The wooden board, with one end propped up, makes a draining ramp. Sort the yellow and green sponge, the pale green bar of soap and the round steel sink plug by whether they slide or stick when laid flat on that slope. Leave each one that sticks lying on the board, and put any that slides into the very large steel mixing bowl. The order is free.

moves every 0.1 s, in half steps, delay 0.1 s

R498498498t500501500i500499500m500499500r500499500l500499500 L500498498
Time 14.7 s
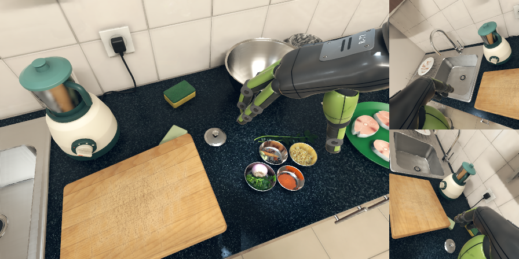C555 R529560293499600500411500546096t515488623i521606624m504606625r487607622l472604602e606557308 L477536242500600500589500455096t515512623i521394624m504394625r487393622l472396602e473503158

R492506504t500512501i500488501m500488500r500488500l500491505
R479518517t500511501i500493501l500492504
R467530529498498500500i500494501m500490500r500491500e429574544
R459540537496498502500i500499500m500500499r500497500l501497501e411598545 L498500498e500500502
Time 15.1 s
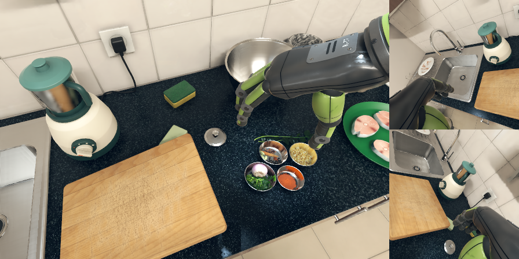C555 R527563295499600500411500546083t515498624i521597625m504596625r487596622l472596607e603560310 L477536241500600500589500455096t515512623i521394624m504394625r487393622l472396602e474503158

R453546541496498502500t500507501i500494500m500499500e435586526
R451554547496498502500t500503500i500501500e472564505
R446558552496498504500t500499500i500499500l499503499e494548496
R444560556494498504500t500497500m500499500e500538494
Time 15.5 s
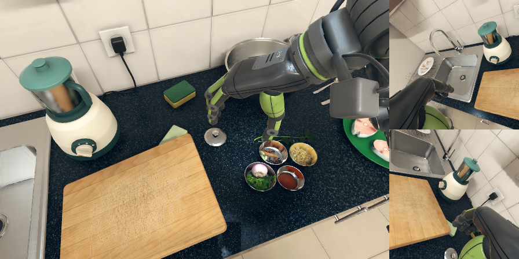C555 R516575306498600495410500544077t515503625i521595626m504594625r488594622l473592608e590577316 L476537242500600499589500455096t515512623i521394624m504394625r487393622l472396602e473504158

R442560556494498504500t500498500e494536496
R438564558494498504500e482536499
R436564558496496504500e476534501
R438562558496496506500
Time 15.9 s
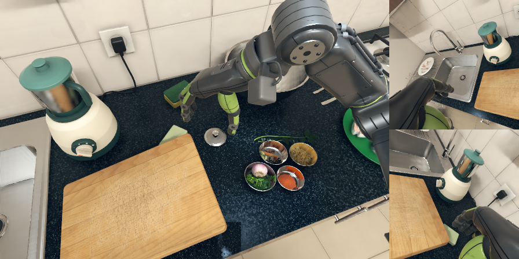C555 R503589318497599490409501542078t515500625i521593626m504594625r488594622l472595607e589585315 L477537242500600499589500455096t515512623i521394624m504394625r487393622l472396602e473503158

R440560558494498506500
R440562558494498504500
R440564556496496504500
R444564550496498504500
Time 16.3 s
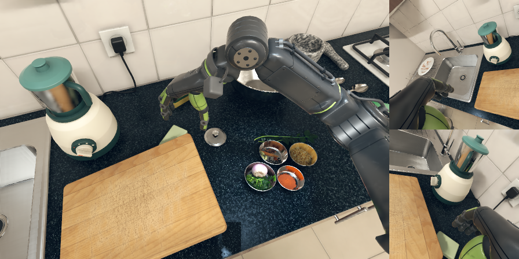C555 R490603331495599484408501540078t515500625i521593626m504594625r488594622l472595607e580593316 L477537242500600499589500455096t515512623i521394624m504394625r487393622l472396602e474504158

R453562545498500504500
R471554529500500504500
R488542514
R498522504
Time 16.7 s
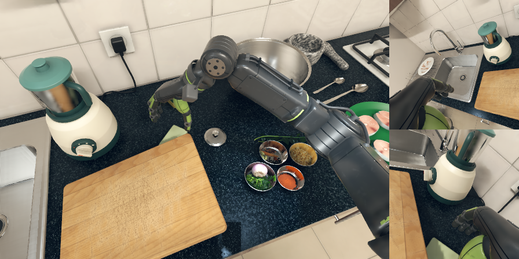C555 R482616339493598482408501539078t515500625i521593626m504594625r488594622l472595607e571599314 L476537242500600499589500455096t515512623i521394624m504394625r487393622l472396602e474504158

R500506498
hold
hold
hold
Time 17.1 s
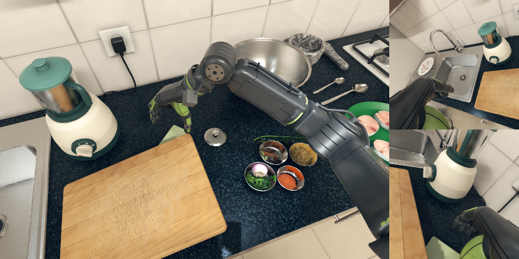C555 R481619340493598482408500539078t515500625i521593626m504594625r488594622l472595607e572601314 L477537242500600499589500455096t515512623i521394624m504394625r487393622l472396602e474504158

hold
R500494496
R500492496
hold
hold
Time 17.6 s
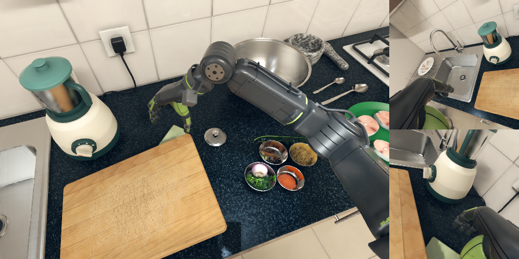C555 R481618340492598482408500539078t515500625i521593626m504594625r488594622l472595607e572601314 L476537242500600499589500455096t515512623i521394624m504394625r487393622l472396602e474504158

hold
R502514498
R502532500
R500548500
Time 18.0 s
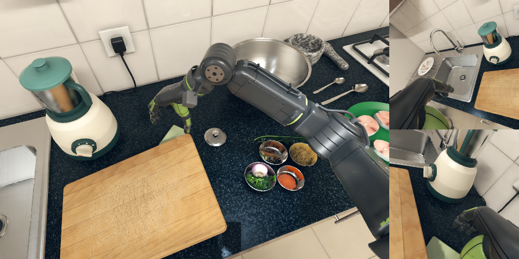C555 R481620340492598482408500539078t515500625i521593626m504594625r488594622l472595607e572601314 L476537242500600499589500455096t515512623i521394624m504394625r487393622l472396602e474504158

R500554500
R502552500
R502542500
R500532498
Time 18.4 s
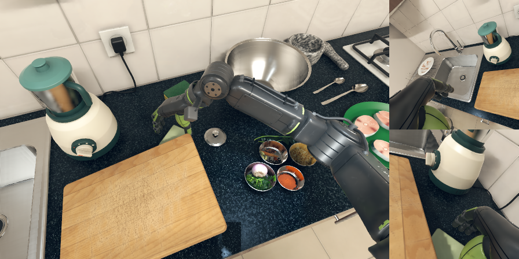C555 R481632341493598482408500539078t515500625i521593626m504594625r488594622l472595607e574605312 L476537242500600499589500455096t515512623i521394624m504394625r487393622l472396602e474504158

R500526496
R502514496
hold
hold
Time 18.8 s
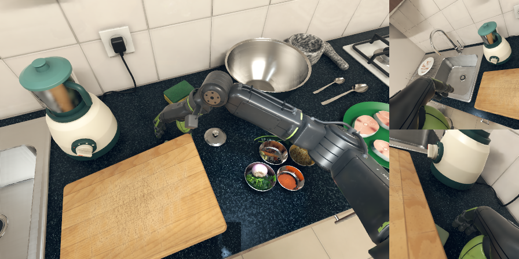C555 R481637340493598482408500539078t515500625i521593626m504594625r488594622l472595607e574607310 L476537242500600499589500455096t515512623i521394624m504394625r487393622l472396602e474504158

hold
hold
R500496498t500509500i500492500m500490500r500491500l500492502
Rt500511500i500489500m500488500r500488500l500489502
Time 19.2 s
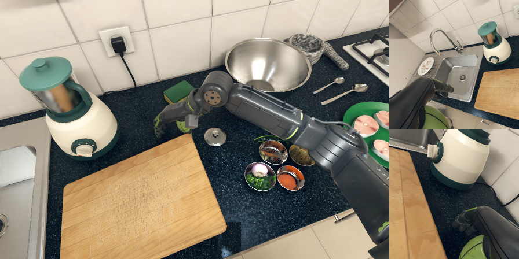C555 R481637340493598482408500539078t515501625i521593626m504593625r488594622l472595607e575607310 L476537242500600499589500455096t515512623i521394624m504394625r487393622l472396602e474504158

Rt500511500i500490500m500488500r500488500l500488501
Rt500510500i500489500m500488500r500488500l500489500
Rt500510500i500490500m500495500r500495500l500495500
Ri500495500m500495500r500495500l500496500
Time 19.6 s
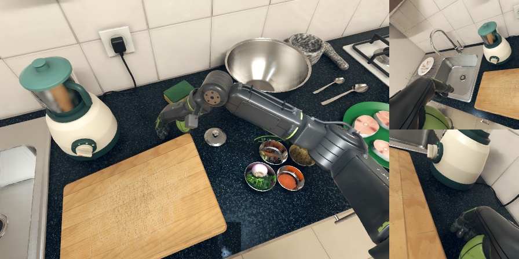C555 R481637340493598482408500539049t515514625i521579626m504577625r488578622l472579609e574607310 L476537242500600499589500455096t515512623i521394624m504394625r487393622l472396602e474504158

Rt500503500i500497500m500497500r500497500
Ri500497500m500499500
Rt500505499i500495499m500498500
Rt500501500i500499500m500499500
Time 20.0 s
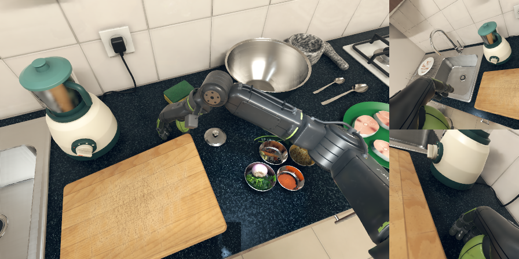C555 R481637340493598482408500539039t515519625i521573626m504574625r488574622l472577609e574607310 L476537242500600499589500455096t515512623i521394624m504394625r487393622l472396602e474504158

Ri500501500m500499500
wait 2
R498494502494498502500t500491500i500509500m500509500r500509500l500508500
R494492506488492504500t500479500i500521500m500519501r500516501l500519498
R490492508482488507500t500478500i500522500m500520501r500517501l500519497
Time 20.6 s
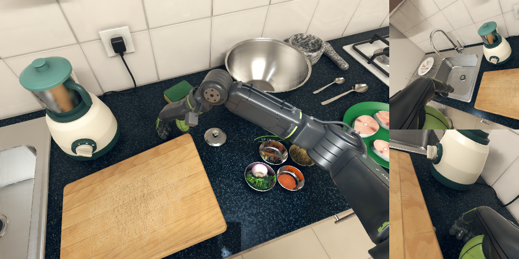C555 R481636341492597479407500538047t515516625i521578626m504578625r488579622l472581609e574607310 L477537242500600499589500455096t515512623i521394624m504394625r487393622l472396602e474504158

R490492508478484509500m500515499r500515499
R490490508476482511500m500507499l500504498
R490490510476482513500
R492492510474482513500
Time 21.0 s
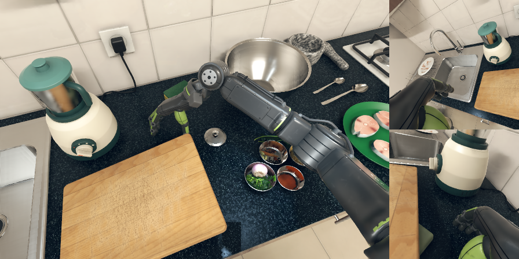C555 R478635342489592462403499526084t515497625i521597626m504596625r487597622l472596606e566607311 L476537242500600499589500455096t515512623i521394624m504394625r487393622l472396602e474504158

R490492508474482511500l500502499
R490492508476482509500
R490492508480484509500
R492492508484488508500
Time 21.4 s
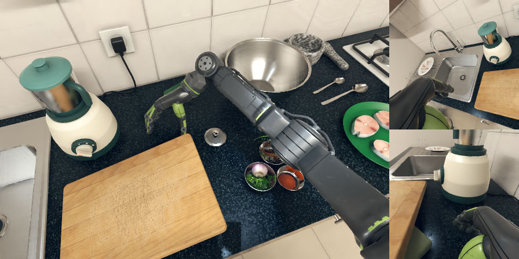C555 R476633344488581443401494513085t515497625i521597626m504597625r487597621l473595607e553604311 L476537242500600499589500455096t515512623i521394624m504394625r487393622l472396602e474504158

R494492504488492506500
R496492500494496502500
hold
hold
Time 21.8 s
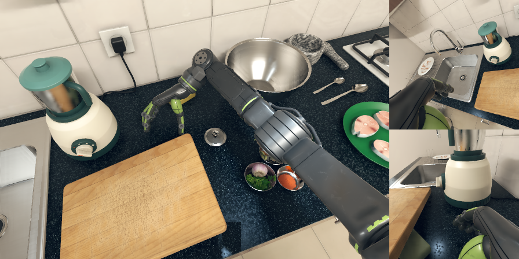C555 R474632345488576436401491509085t515497625i521597626m504597625r487597621l473595607e543597312 L476537242500600499589500455096t515512623i521394624m504394625r487393622l472396602e474504158

hold
R502498496
hold
hold
Re506488506
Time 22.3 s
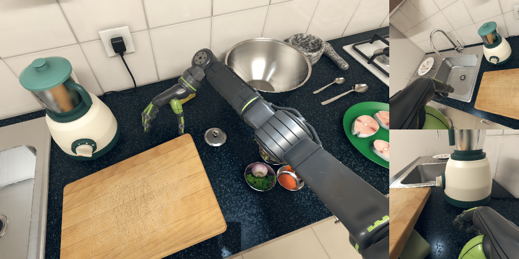C555 R474632345488576437401492509085t515497625i521597626m504597625r487597621l473595607e543597312 L476537242500600499589500455096t515512623i521394624m504394625r487393622l472396602e474504158

hold
Re508486506
hold
R502496496e504490506
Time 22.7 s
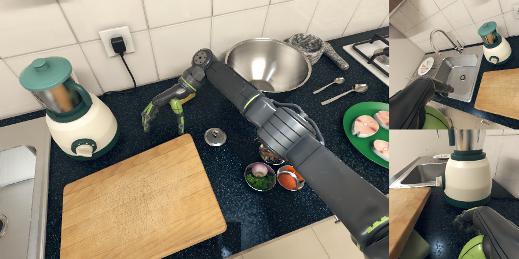C555 R474632345488576437401492509085t515497625i521597626m504597625r487597621l473595607e544595313 L477537242500600499589500455096t515512623i521394624m504394625r487393622l472396602e474503158

Re504494504
hold
hold
hold
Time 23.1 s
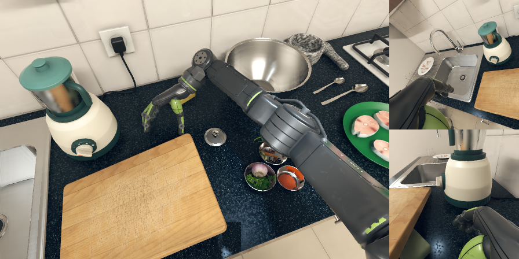C555 R475632345488576437401492509085t515497625i521597626m504597625r487597621l473595607e546594314 L476537242500600499589500455096t515512623i521394624m504394625r487393622l472396602e473503158

hold
R503502480500496504500t500504500i500496500m500496500r500496500l500499500
R507506462500494506500
R511506456500494506500t500502500i500499500m500500499l499500500
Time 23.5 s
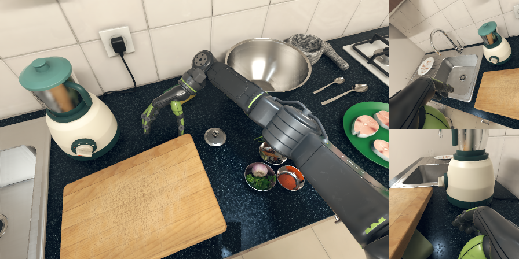C555 R475633343488576436401490507081t515499625i521594626m504595625r488595621l473593608e547595314 L476537242500600499589500455096t515512623i521394624m504394625r487393622l472396602e474503158

R515504454500496508500t500507500i500497500m500498500
R519504455498500510500t500499500i500501500m500499500r500499500l499503499
R521504457494502510500t500507500i500496500m500496500
R519502463490502508500t500498499i500500499m500499500
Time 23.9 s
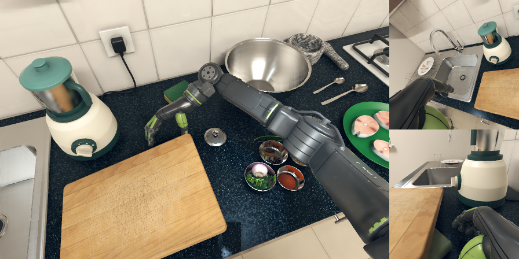C555 R478635333484574435402484506075t515503625i521592626m504592625r488593621l473593608e563604312 L477537242500600499589500455096t515512623i521394624m504394625r487393622l472396602e474503158

R515500470488502508500
R507498482t500496500i500502500
R502498492496502502500m500501500
hold
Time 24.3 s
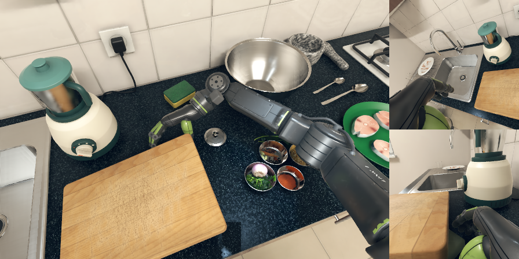C555 R480635329481570431402480508076t515501624i521593625m504592625r488593621l472593608e567606311 L476537242500600499589500455096t515512623i521394624m504394625r487393622l472396602e473503158

R502498498500500500500
R500496498500500500500
R500498494492502504500
R498502490484504510500
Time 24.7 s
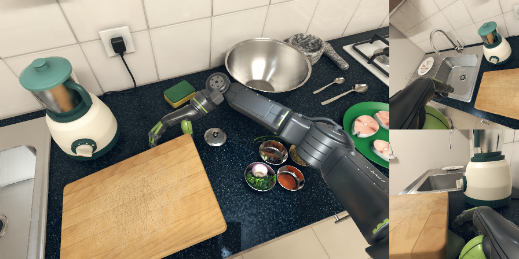C555 R480635329480569431402480509077t515501625i521593626m504592625r488593621l472593608e568606311 L476537242500600499589500455096t515512623i521394624m504394625r487393622l472396602e473503158

R498502488480510511500e510516490
R498500488482516511500
R500498492488512510500
hold
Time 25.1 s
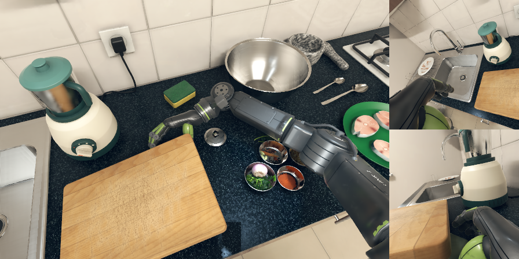C555 R479635327469557424405474520077t515501625i521593626m504592625r488593621l472594608e570610309 L476537242500600499589500455096t515512623i521394624m504394625r487393622l472396602e473503158

hold
Rt500501500i500498500m500497500r500497500l500498501
Rt500511500i500489500m500488500r500488500l500488502
Ri500489500m500488500r500487500
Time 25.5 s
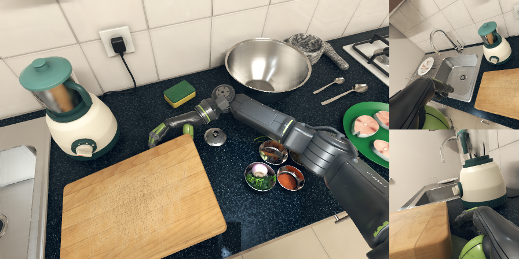C555 R479635327467556424406473521075t515502625i521591626m504591625r488591621l472592608e571611309 L476537242500600499589500455096t515512623i521394624m504394625r487393622l472396602e473503158

Rt500510500i500489500m500488500r500488500l500488500
Rt500509500i500490500m500495500r500495500l500498499
Rt500508500i500495500m500501500r500495500l500497500
Rt500502500i500496500l500498500
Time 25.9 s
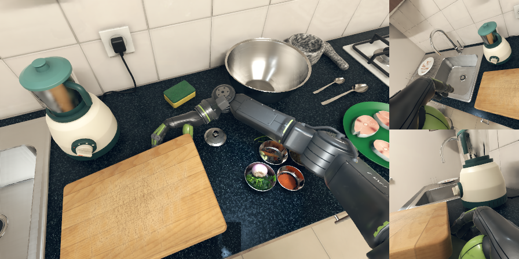C555 R479635327467556424406473520047t515516625i521576626m504579625r488577621l472580609e571611309 L476537242500600499589500455096t515512623i521394624m504394625r487393622l472396602e473503158

Rt500499500m500498500r500494500l500494500
Rt500503499i500497499r500496500
Rt501510498i500494499m500494499r500499500l500501500
Rt501512498i500494499r500499500l500498500
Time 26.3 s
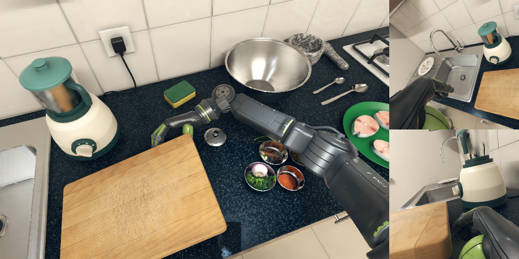C555 R479635327467556424406473520044t516517624i521572625m504579625r488574622l472575609e571611309 L476537242500600499589500455096t515512623i521394624m504394625r487393622l472396602e473503158

Ri500495499m500494499r500498500l500497500
Rt499509499i500496500r500497499l500495500
Rm500493499
hold
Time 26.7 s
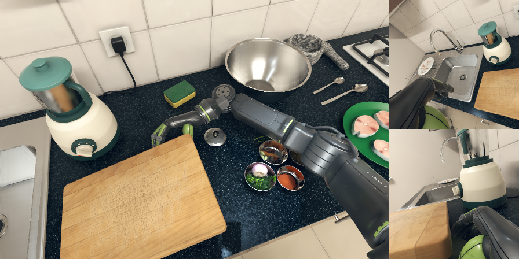C555 R479635327467556424406473521039t516519624i521567624m504579625r487575622l472571609e571611309 L477537242500600499589500455096t515512623i521394624m504394625r487393622l472396602e473503158

Rt498506499i500501500r501499500l500499500
R494498502t498504499i500502500m500494499
R484496510t498503500i500503501m500495500
R475496519500504498500t498503500
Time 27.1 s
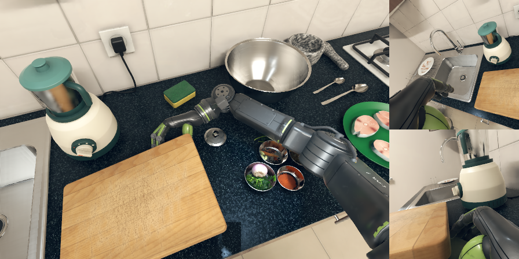C555 R477635328467556424406473520041t515517624i521568625m504577625r488575622l472570609e568611309 L477537242500600499589500455096t515512623i521394624m504394625r487393622l472396602e473503158

R473498523t499504500i500501500
R477498525502506500500t500504500i500501500m500498500
R479498527502508500500t500504500
R481498529500510500500t500503500
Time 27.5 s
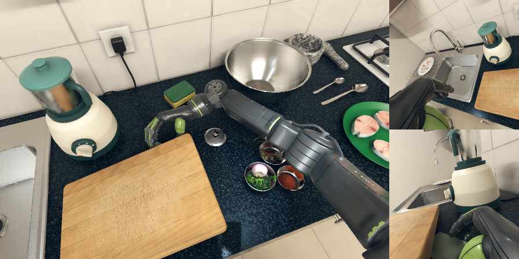C555 R472635333465556425407473524042t515516625i521570625m505577626r488575622l472570609e562610309 L476537242500600499589500455096t515512623i521394624m504394625r487393622l472396602e473503158

R483498532500510500500i500501500
R483498530502508500500t500502500r499500500
R485496526502506500500
R492496516
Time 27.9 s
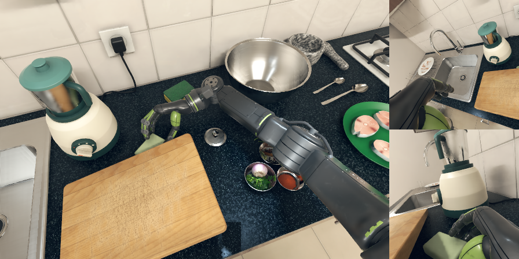C555 R468635341460556427408473530043t515516625i521571625m505577626r487575622l472570609e552606310 L476537242500600499589500455096t515512623i521394624m504394625r487393622l472396602e473503158

hold
R500498498
hold
hold
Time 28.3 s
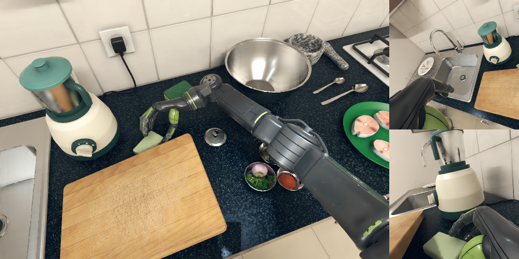C555 R467635342460556428409473530043t515516625i521571625m505577626r487575622l472570609e551606310 L477537242500600499589500455096t515512623i521394624m504394625r487393622l472396602e474503158

Rt500501500m500499500
Rt500499500m500501500
Rt500497500i500503500m500503500r500503500l500503500
Rt500495500i500505500m500505500r500505500l500505500
Rt500488500i500516500m500513500r500513500l500518500
Rt500486499i500520500m499516499r500516500l500520499
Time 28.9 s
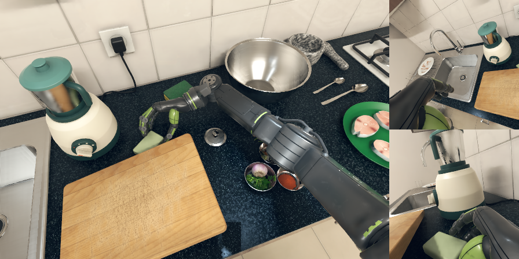C555 R467635342460556428409473530051t515512625i521575625m505581626r487579622l472574609e551606310 L476537242500600499589500455096t515512623i521394624m504394625r487393622l472396602e473503158

Rt500490499m499511499r500513500l501515498
hold
Rl500503499
hold
R500496496502502496500m500499500
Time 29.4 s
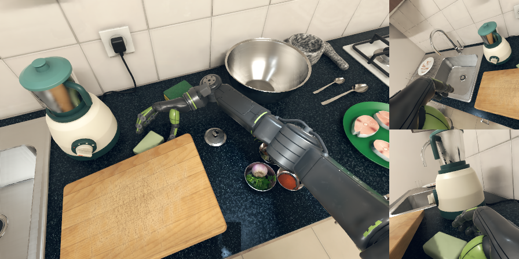C555 R467635342460556428409473530079t515500624i521593625m504594625r487593622l473593608e551606310 L476537242500600499589500455096t515512623i521394624m504394625r487393622l472396602e473503158

R498496494506504494500
R498496492512506490500
R498494490516508484500
R496492488521510481500
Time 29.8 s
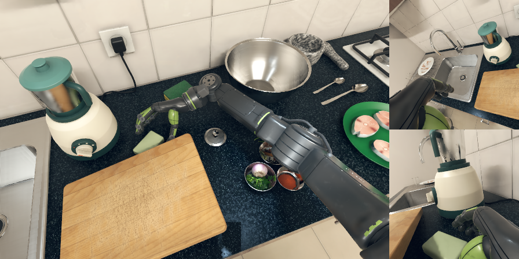C555 R467635341461561431408476531078t515500624i521593625m504593625r487594622l472594607e555606310 L476537242500600499589500455096t515512623i521394624m504394625r487393622l472396602e473503158

R494494486523512479500
R494496486525512479500
R494496486525512479500e530470515
R494496488525510477500
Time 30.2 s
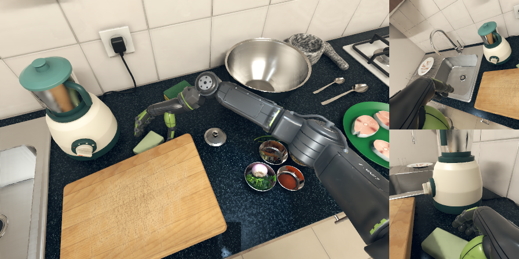C555 R466635340466577446408485536078t515500624i521593625m504593625r487594622l472594607e564604312 L477537242500600499589500455096t515512623i521394624m504394625r487393622l472396602e473503158

R494496488525510477500
R494498488525512479500
R494500488525512479500
R494500488523510479500
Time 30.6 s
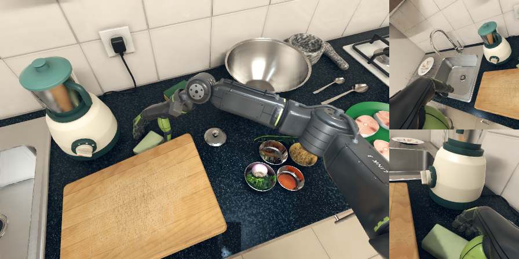C555 R465636338478592466410494543078t515500624i521593625m504593625r487594622l472594607e567597316 L476537242500600499589500455096t515512623i521394624m504394625r487393622l472396602e473503158

R494498488523510481500
R494498490518508485500
R496500492512506488500
R498500494508504492500
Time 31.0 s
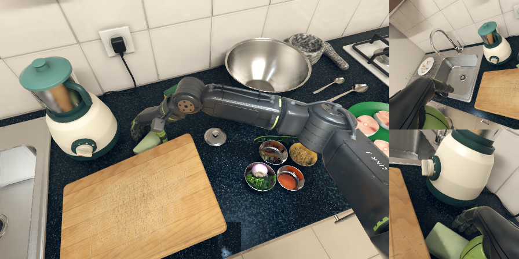C555 R464637337488597480412499548078t515500624i521593625m504593625r487594622l472594607e565595316 L476537242500600499589500455096t515512623i521394624m504394625r487393622l472396602e473503158

hold
hold
hold
hold
Rt500511500i500492500m500492500r500492500l500493502
